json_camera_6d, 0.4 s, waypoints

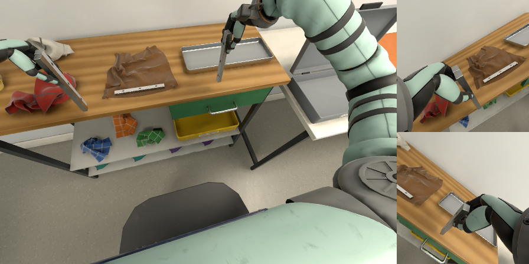R 82 -239 432, -24 47 85, -26 -87 41, 5, tips 15 28 104, 20 50 105, 4 41 102. L -345 -137 373, 31 39 87, 26 84 -47, 13, tips 13 -22 104, 13 -57 105, 5 -38 53. Base. Head -15 55. Camera 1314, 4 -44 -90
{"right": {"position": [0.082, -0.239, 0.432], "rotation": [-0.935, 0.116, -0.334, -0.256, -0.874, 0.413], "gripper": 0.005, "thumb": [0.015, 0.028, 0.104], "index": [0.020, 0.050, 0.105], "middle": [0.004, 0.041, 0.102]}, "left": {"position": [-0.345, -0.137, 0.373], "rotation": [0.915, -0.370, -0.161, 0.258, 0.843, -0.472], "gripper": 0.013, "thumb": [0.013, -0.022, 0.104], "index": [0.013, -0.057, 0.105], "middle": [0.005, -0.038, 0.053]}, "base": [0.000, 0.000, 0.000], "head": [-0.263, 0.960]}

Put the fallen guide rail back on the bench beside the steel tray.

{"right": {"position": [0.083, -0.239, 0.432], "rotation": [-0.935, 0.116, -0.335, -0.256, -0.874, 0.412], "gripper": 0.000, "thumb": [0.019, 0.044, 0.099], "index": [0.017, 0.034, 0.099], "middle": [0.004, 0.042, 0.102]}, "left": {"position": [-0.344, -0.137, 0.372], "rotation": [0.915, -0.370, -0.160, 0.258, 0.843, -0.471], "gripper": 0.000, "thumb": [0.018, -0.056, 0.089], "index": [0.018, -0.024, 0.089], "middle": [0.005, -0.038, 0.053]}, "base": [0.016, -0.005, 0.000], "head": [-0.262, 0.960]}
